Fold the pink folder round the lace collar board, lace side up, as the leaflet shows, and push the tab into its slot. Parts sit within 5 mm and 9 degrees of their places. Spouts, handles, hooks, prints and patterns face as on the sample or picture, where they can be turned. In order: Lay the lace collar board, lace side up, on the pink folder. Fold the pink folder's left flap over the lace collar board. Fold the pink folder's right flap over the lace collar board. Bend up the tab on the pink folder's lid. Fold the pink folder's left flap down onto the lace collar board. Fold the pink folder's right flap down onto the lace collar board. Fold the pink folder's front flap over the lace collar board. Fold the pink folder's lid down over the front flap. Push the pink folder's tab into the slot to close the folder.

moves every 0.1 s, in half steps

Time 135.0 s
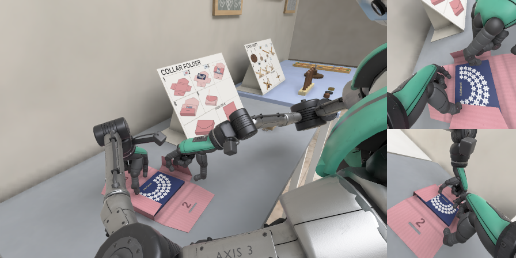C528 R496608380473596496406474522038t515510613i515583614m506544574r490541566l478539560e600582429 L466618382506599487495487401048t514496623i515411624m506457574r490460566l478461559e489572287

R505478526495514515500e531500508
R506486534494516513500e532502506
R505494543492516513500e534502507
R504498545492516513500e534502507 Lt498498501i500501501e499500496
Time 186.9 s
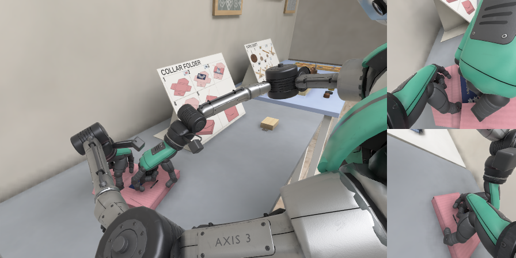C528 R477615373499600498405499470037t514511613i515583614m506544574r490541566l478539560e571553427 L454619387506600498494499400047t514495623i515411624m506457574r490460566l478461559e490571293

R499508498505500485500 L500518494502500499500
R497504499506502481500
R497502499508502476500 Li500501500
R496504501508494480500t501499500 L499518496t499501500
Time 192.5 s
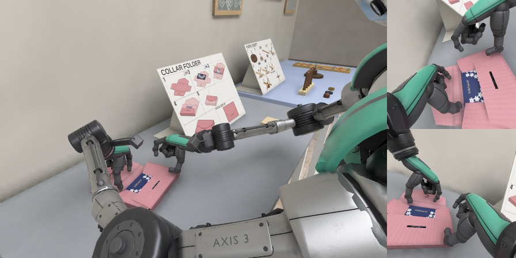C528 R479612398449586497432462563037t514511612i515583614m506544574r490541566l478539560e596585425 L452616387506600499496499400042t515494622i515416619m506457574r490460566l478461559e489570293

L475458518491482505500t502489487i501508490
L467472520487476505500t501489497i501506500m500500499r500500499l501499499
L461488521483472506500t500500497i500500497m500499500r501500500l501500500
L457494522481472507500t500500497i500500498r501500500
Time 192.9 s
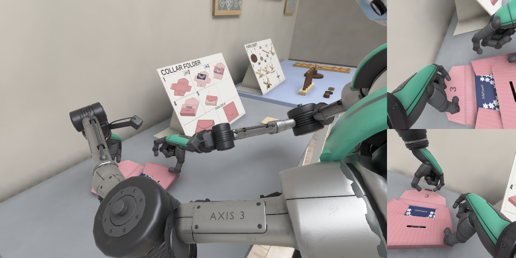C528 R479612398449586497432462563037t515511612i515583614m506544574r490541566l478539560e596585425 L445611391503599489514488402030t516485613i516423611m506456574r490460566l479461559e488564300

Rt500497501 L455500523481472507500t500491494i501508496m500500499r500500498l500500499
L454508525479472506500t500501497i500500498m500500501r499500500l500500501
L456516525479476506500t499500500i500501499m500501500l500499500
L466518519484482504500t500504498i499495499m500500501r500500501l500500501
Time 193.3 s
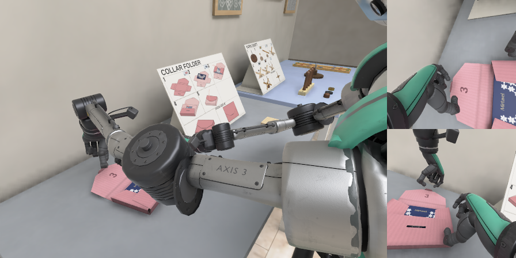C528 R479612398449586497432462563038t515511612i515583614m506544574r490541566l478539560e596585425 L436613395503597475533475409028t515483609i516424609m506457574r490460566l479461559e493555319

L482514509491490503500
Li500498499
hold
L497502499
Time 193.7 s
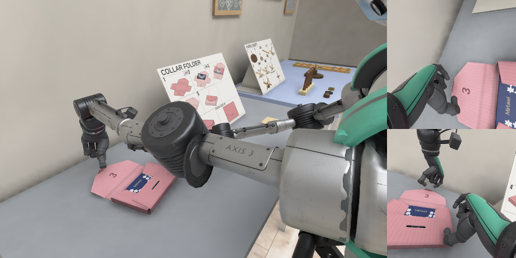C528 R479612398449586497432462563038t515511612i515583614m506544574r490541566l478539560e596585425 L434614395503596472536473411029t516484607i516422608m506456574r490460566l479461560e498550328

Rt499496500
hold
L496500495501498502500
L491502482500496506500
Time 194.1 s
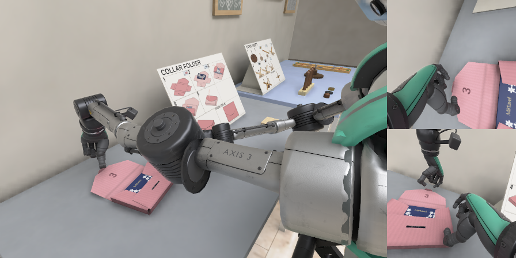C528 R479612398449586497432462563038t515510612i515583614m506544574r490541566l478539560e596585425 L434614395502596472537474411029t516484607i516422608m506456574r490460566l479461560e496551326

L489506470502494510500
Rt499496501 L488520460500492513500e466532425
L484534455500492513500
L488536468
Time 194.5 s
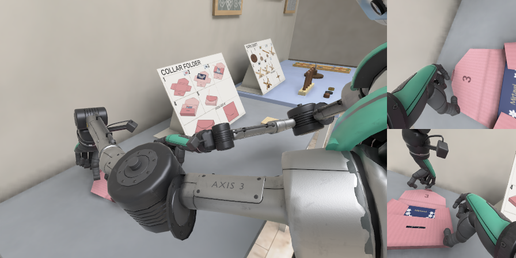C528 R479612398449586497432462563039t515510612i515583614m506544574r490541566l478539560e596585425 L431619386495596472544477413029t516484607i516422608m506456574r490460566l479461560e490558310

L497528486501498502500
Rt499495500 L505516496
L511506496
L510484492501506497500
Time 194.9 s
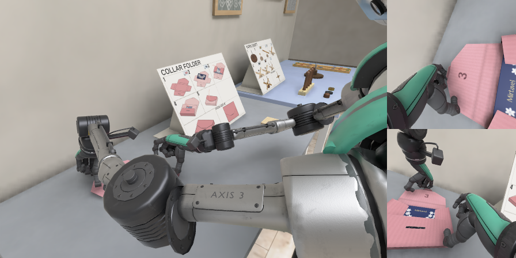C528 R479612398449586497432462563040t515508612i515583614m506544574r490541566l478539560e596585425 L432621385494596473544478413029t516484607i516422608m506456574r490460566l479461560e489561307

L507460491506512494500
Rt499495501 L515442488508512493500
L529434485507512491500
L544432480507514491500
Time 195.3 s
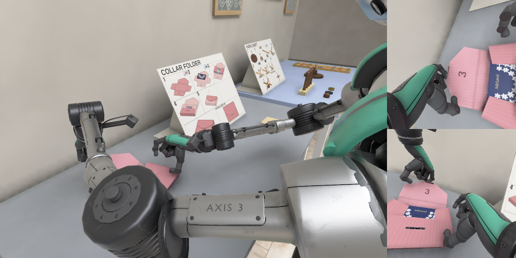C528 R479612398449586497432462563041t514507612i515583614m506544574r490541566l478539560e596585425 L437609382497598479534481408030t516484607i516422608m506456574r490460566l479461560e486560299

L557438475507514491500
Rt500495500 L570452470507514489500e491498435
L578466469507514489500e495500434
L581484471507512489500i500501500
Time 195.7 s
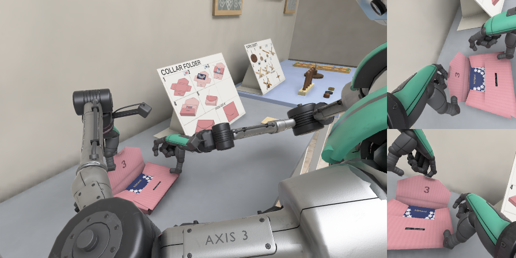C528 R479612398450586497432462563042t514506612i515583614m506544574r490541566l478539560e596585425 L452599376501599484523485404030t516484607i516422608m506456574r490460566l479461560e484559285

L578498474507512489500
Rt500495500 L550502484504508492500
L518502496
L502502499
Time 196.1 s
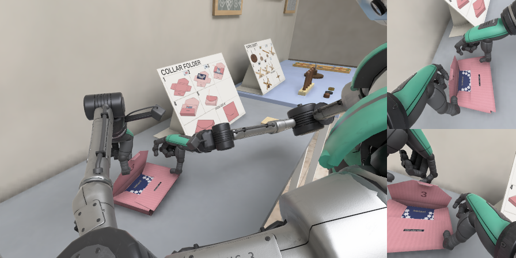C528 R479612398449586497432462563044t515505611i515583614m506544574r490541566l478539560e596585425 L461599374504599487519486403029t516484607i516423608m506456574r490460566l479461560e485561277

hold
Rt499497500 L500502500499500498500
hold
L498500501
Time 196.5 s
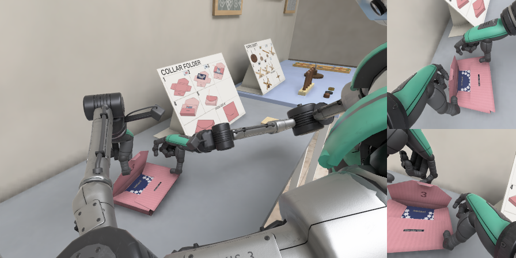C528 R479612398450586497432462563044t515505611i515583614m506544574r490541566l478539560e596585425 L461599374505599487519486403029t516484607i516423608m506456574r490460566l479461560e485561277

hold
hold
hold
R499506498 L515504495501500497500
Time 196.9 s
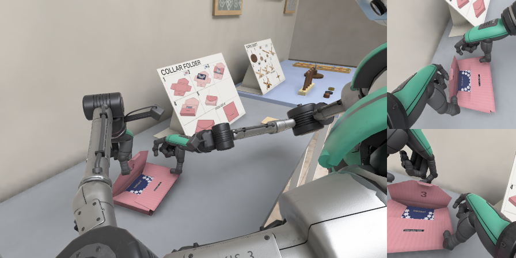C528 R479612398450586497432462563044t515505611i515583614m506544574r490541566l478539560e596585425 L461599374505599487519486403029t516484607i516423608m506456574r490460566l479461560e485561277

R498506501 L533508490503500497500
R496506501 L540516488502502495500
R496506501 L541526489504506494500i500500499
Rt499499501 L536534493505510492500
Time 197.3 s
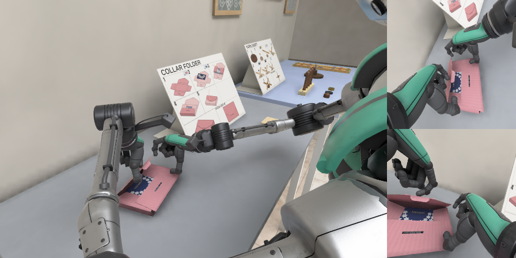C528 R478612398450586497432462563046t514503611i515583614m506544574r490541566l478539560e596585425 L470604371509599489515488402029t516484607i516423607m506456574r490460566l479461560e487564272

L530538495505510492500i500499500
L523536498502506495500
Rt499499501 L515530501
L508518504
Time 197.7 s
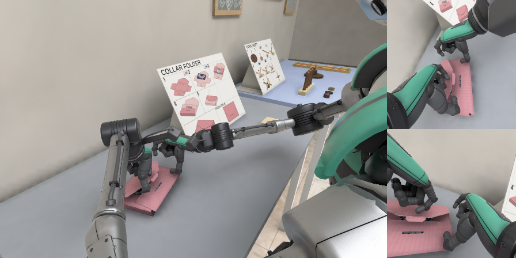C528 R478611398450586497432462563046t514503611i515583614m506544574r490541566l478539560e596585425 L474610371511599491511489401029t516484607i516422607m506456574r490460566l479461560e488567270

hold
hold
hold
L498502501
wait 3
R498504501500502500500 Li499500501
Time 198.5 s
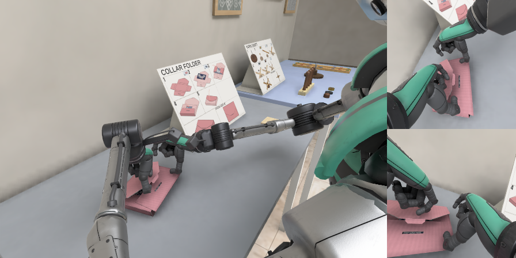C528 R478611398450586497432463563046t514503611i515583614m506544574r490541566l478539560e595585425 L474611371511599491511489401029t516484607i516422607m506456574r490460566l479461560e488567270

R496502499
R492500501
R492500501t500498501
R494500502
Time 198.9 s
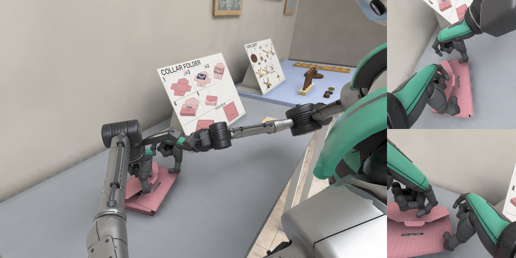C528 R477611398450587497433463564046t513502612i515583614m506544574r490541566l478539560e594585424 L474611371511599491511489401029t516484607i516422608m506456574r490460566l479461560e488567270

hold
Rt501499500
hold
hold
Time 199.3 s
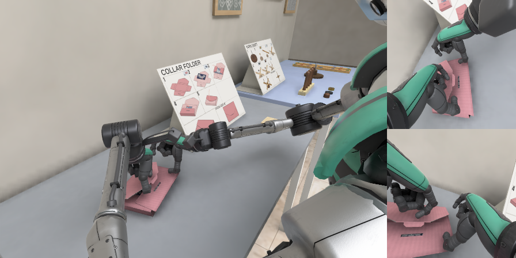C528 R477611398450586497433463564047t514502612i515583614m506544574r490541566l478539560e594585424 L474611371511599491511489401029t516484607i516422608m506456574r490460566l479461560e488567270

R499490498501496496500 L498504494500494500500
R499480496502490489500 L495508491500490500500
R498480494505486483500 L494506489500492500500
R498490494504484482500e482470515 L496502489i500500499
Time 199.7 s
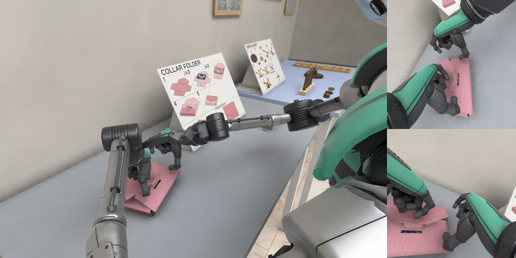C528 R477608397458591496425468558047t514501612i515583614m506544574r490541566l478539560e592582426 L473612370512599491517489402029t516484607i516422608m506456574r490460566l479461560e489567269

R500496494503484480500t501507501 L495502487
R500496494505482479500t501509501 L495502487
R497498492505482479500 L498502488
R498500494504482477500 L498500490
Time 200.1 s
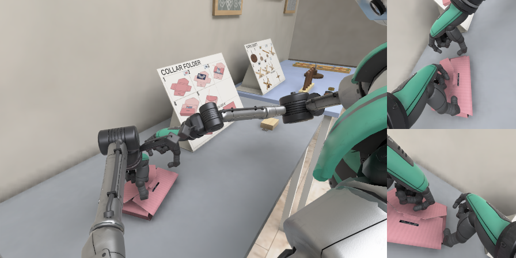C528 R477608396473596495414479546039t515510613i515583614m506544574r490541566l478539560e588576428 L473612367512599491517489402029t516484607i516422607m506456574r490460566l479461560e489567266

R497500492504482477500 L497500491
R497498492505482479500 L497500491
R498500494505482479500
R497500492503484480500 L499500498i499499501
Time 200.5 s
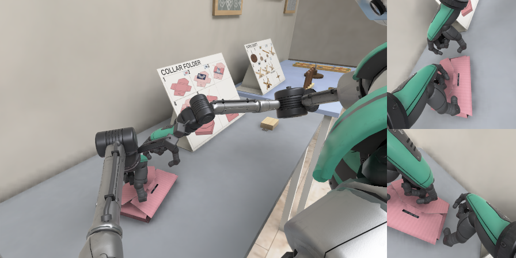C528 R477609395490599496406492534038t515510613i515583614m506544574r490541566l478539560e583572428 L472612366512599491517489402029t516484607i516422607m506456574r490460566l479461560e490567265

R499498496502490487500
hold
hold
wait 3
R502500499 L502500499i500500501
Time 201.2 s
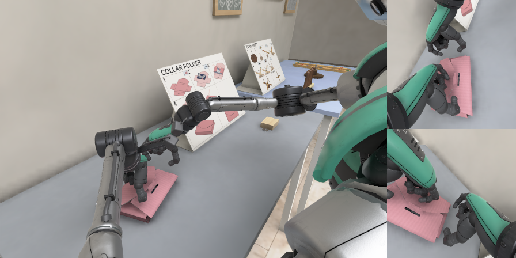C528 R477608394494600496405495531038t515510613i515583614m506544574r490541566l478539560e581570427 L472612366512599491517489402030t516484607i516422607m506456574r490460566l479461560e490567265

hold
hold
hold
Rt500499502i500502501m500500501
Rt501490506i500514502m499504511r500499505l501499501
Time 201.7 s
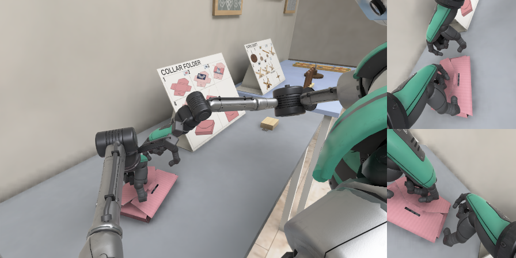C528 R478608394494600496405495531039t515510613i515583614m506544575r490541566l478539560e581570427 L472612365512599491517489402029t516484607i516422608m506456574r490460566l479461560e490567265

Rt501473506i502530500m498525534r498509529l501500516
Rt500461496i505536495m498564538r496543548l497520540
Rt499465488i506531491m499578521r494575537l492563538
Rt498479487i504518492m500558501r498579510l489583508 Li500500499
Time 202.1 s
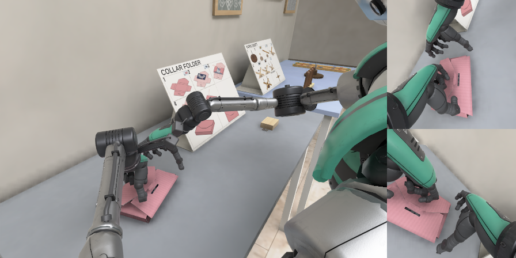C528 R478608394494600496405495531096t516472614i520621611m504600617r486578615l475559601e581570427 L472612365512599491517489402029t516484607i516422608m506456574r490460566l479461560e490567265

Rt499492492m500527493r502550491l494562488
Rm500511495l499527483
Rr501508495l500508491
R497504492497500499500t500502502m500502500r500500501l501502498
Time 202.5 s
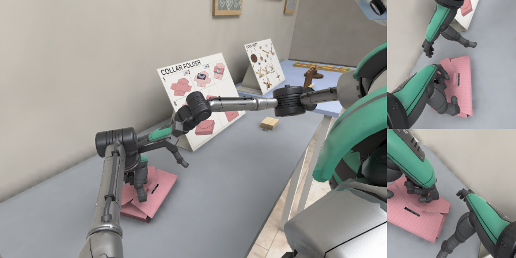C528 R478608394494600496405495531096t515464606i521629607m504629609r487628606l470621588e581570427 L472612365512599491517489402029t516484607i516422607m506456574r490460566l479461560e490567265

R493514479491502499500t500503502i500499501m500499501
R490524472487502498500t500502502i500498502m500498502r500499501 Li500500501
R490534472487502498500i500499501m500499500r500499501
R493536479491500499500t500503502i500498501m500499500
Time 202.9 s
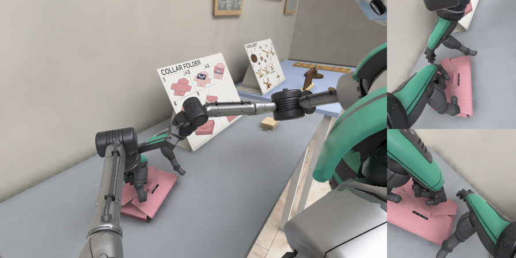C528 R476613389495599489405499532096t515466608i521628608m504628610r487628607l470622587e579573424 L472612365512599491517489402029t516484607i516422607m506456574r490460566l479461560e490567265

R496528489t500499500i500501500
R499516498t500502501i500499501m500499501
R502508499t500504503i500498502
Rt501500500i500499500m500501499
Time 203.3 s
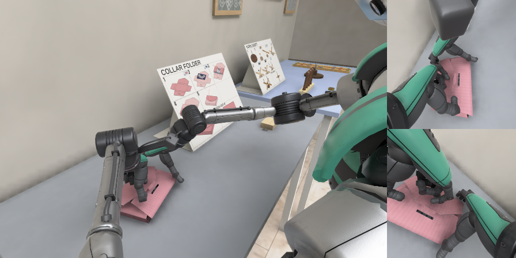C528 R475618388495599487405500532096t515468610i521627609m504627610r487627608l470622587e579575423 L472612365512599491517489402029t516484607i516422608m506456574r490460566l479461560e490567265

Rt500502502i500499501m500501500
Rt500498499m500499502
Rt500501501i500499501m500500501
Rt500498498m500499501
Rt500498499 Li499500500
hold
R500498500t500504503i500496503m500495504r500496504l501496505 L498496501
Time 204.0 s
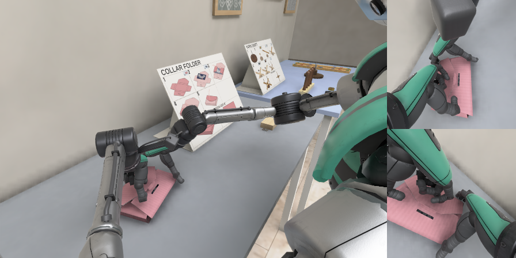C528 R475618388495599487405500532096t515467610i521625610m504627611r487627608l470622587e579575423 L472612365512599491517489402029t516484607i516422608m506456574r490460566l479461560e490567265

R500494500t500505504i500496504 L498492501
Rm500495504r500495504l501496504 L498490501
Ri500498502
Rt500501501 L500498500
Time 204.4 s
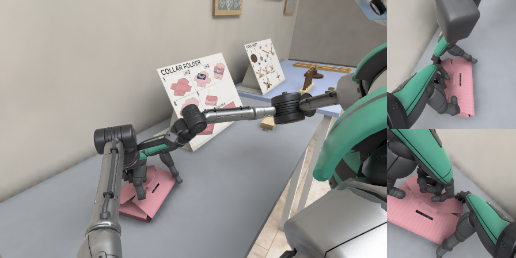C528 R475617388495599487405500532096t515473614i521621614m504621616r487622612l471618592e579575423 L472610366512599491517489402029t516484607i516422608m506456574r490460566l479461560e489566265

Rt500499499i500497501m500499500
Rt500499499i500499500
Rt500501500
Rt500501501
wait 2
R496496501499500498500t500504503i500497503m500496504r500495503l500497503
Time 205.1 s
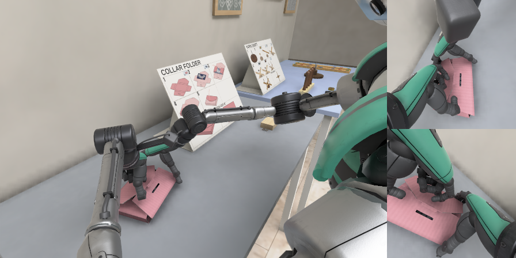C528 R475617388495599487405500532096t515473615i521620615m504621616r487621612l471618592e579575423 L472610366512599491517489402029t516484607i516422608m506456574r490460566l479461560e489566265

R494492502t500505503m500496503
R494492502499500498500i500496503m500496503r500496503l501496503
Rt500502500i500500499m500501498r500497503l501496503e492490503
R498498501t500504501i500499499m500501498r500498502
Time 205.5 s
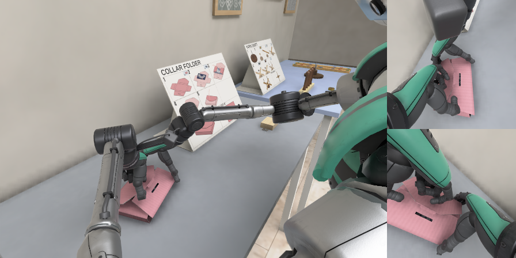C528 R474616388497599487405501532096t515476617i521617618m504617619r487617616l472613596e578573423 L472610366512599491517489402029t516484607i516422608m506456574r490460566l479461560e489566265

Rm500501499
Rt500505502i500498501m500499501r500498501l500498502
hold
Rt500505502m500498501
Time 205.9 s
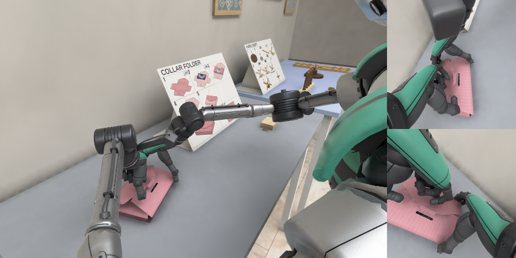C528 R474616388497599487405501532096t515479617i521616617m504617618r487616617l472611598e577573423 L472610366512599491517489402029t516484607i516422608m506456574r490460566l479461560e489566265

Rt500506502i500498501m500498501r500497501
Rt500507503i500497502m500498501
Rt500507503i500496502m500497501l500499500
Rt500507503m500497501l500499501
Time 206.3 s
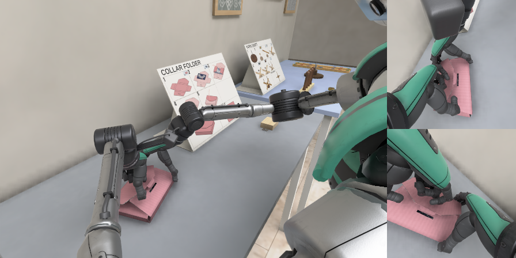C528 R474616388497599487405501532096t515481618i521614618m504616619r487615617l472610599e577573423 L472610366512599491517489402029t516484607i516422608m506456574r490460566l479461560e489566265

hold
Rm500498501
R498498501499500498500
R496498501i500497502m500497501r500497501l500499501
